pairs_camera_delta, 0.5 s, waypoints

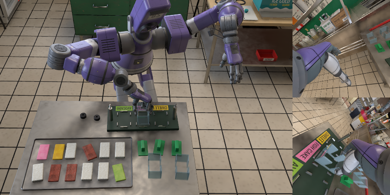R -14 73 1508, -1 89 46, 100 -2 6, 34, tips 15 13 125, 15 79 125, 6 45 63, -10 42 56. L 368 -110 1392, -3 71 70, -27 -68 68, 96, tips 15 12 123, 21 -106 124, 4 -106 125, -13 -107 122. Base. Camera 2019, 3 -71 -70

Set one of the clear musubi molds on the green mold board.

R: position x=+0 y=+12 z=+11 rotation rx=+1.1 ry=+0.0 rz=+0.4 grip=+5 thumb thumb_x=+0 thumb_y=-3 thumb_z=+0 index index_x=+0 index_y=+3 index_z=+0 middle middle_x=+0 middle_y=+0 middle_z=+0 ring ring_x=+0 ring_y=+0 ring_z=+0 | L: position x=+0 y=+0 z=+0 | base forward=+0 left=+0 turn_left=+0.0
